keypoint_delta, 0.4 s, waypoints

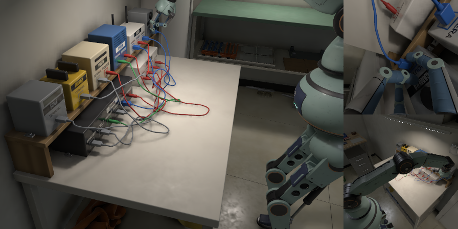R -52 418 1367, -36 93 6, -91 -36 20, 39, tips 0 27 116, 22 7 147, -30 11 144. Base. Camera 565, 2 54 84, 100 -4 0

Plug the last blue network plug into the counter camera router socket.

R510499493506501506514508507t500502488i499504500m509500503 B500500500
